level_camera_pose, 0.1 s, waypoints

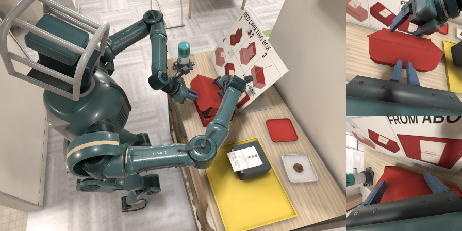R 216 795 642, -2 83 55, 62 44 -65, 100. L 78 765 593, 70 69 18, 24 1 -97, 14. Base. Camera 878, -2 84 54, 100 2 0
R554699410498583555562544435100 L520691398570569518524501403014 B500500500

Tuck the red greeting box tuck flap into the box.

R554700410498584555560545434100 L522693399574564519524500403014
